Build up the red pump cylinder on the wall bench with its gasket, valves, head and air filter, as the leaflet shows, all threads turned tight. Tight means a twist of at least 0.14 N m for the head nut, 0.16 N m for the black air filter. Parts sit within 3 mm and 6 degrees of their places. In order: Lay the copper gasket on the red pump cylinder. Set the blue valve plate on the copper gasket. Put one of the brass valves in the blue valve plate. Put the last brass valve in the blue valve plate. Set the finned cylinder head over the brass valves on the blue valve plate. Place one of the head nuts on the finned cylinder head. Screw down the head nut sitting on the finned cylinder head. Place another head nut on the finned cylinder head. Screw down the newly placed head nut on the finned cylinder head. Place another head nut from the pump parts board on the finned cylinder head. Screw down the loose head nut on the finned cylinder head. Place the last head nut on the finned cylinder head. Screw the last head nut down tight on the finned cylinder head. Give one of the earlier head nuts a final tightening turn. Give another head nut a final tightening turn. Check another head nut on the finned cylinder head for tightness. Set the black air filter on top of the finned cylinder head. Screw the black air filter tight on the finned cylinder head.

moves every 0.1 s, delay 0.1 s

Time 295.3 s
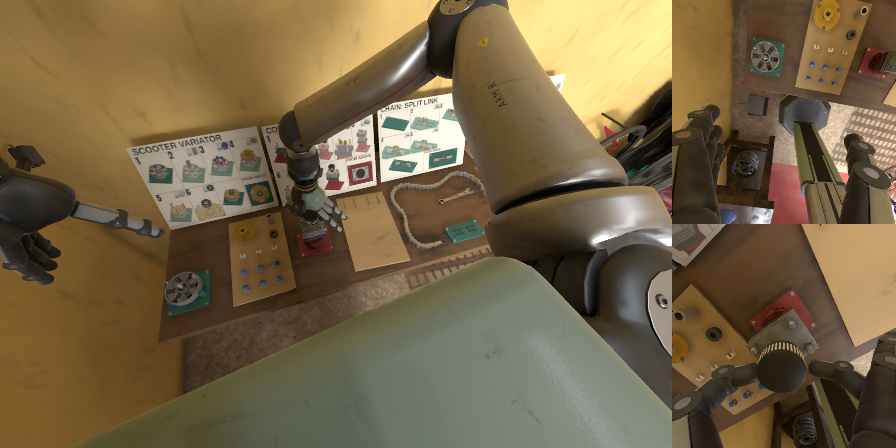C557 R481644348500600500599500485047t500467629i523598633m500531630r477598633e542527342 L408578292500600501592499538126t500576645i523426647m500426647r477426647e377493223 E477557

R501500499500469500500m500495501
Rm500495500
R501499499t500502500i500504496m500498499
Rt500504499i500502498m500495497r500503498
Rt500507499i500499501m500491496r500499501
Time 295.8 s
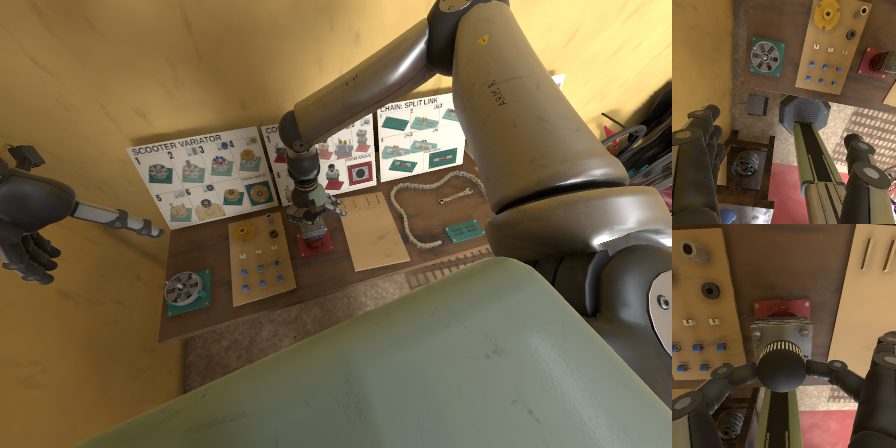C557 R481644348500600500594500533043t500466630i523598633m500526631r477598633e542527342 L408578292500600501592499538126t500576645i523426647m500426647r477426647e377493223 E477557

Rt500507498i500496503m500489496r500496503
R500499499501504500500t500509497i500495504m500487496r500493505
R501499499500524500500i500495504r500493505
R501499499500546500500i500494504r500493504
R501499499500555500500i500496502m500487495r500493504
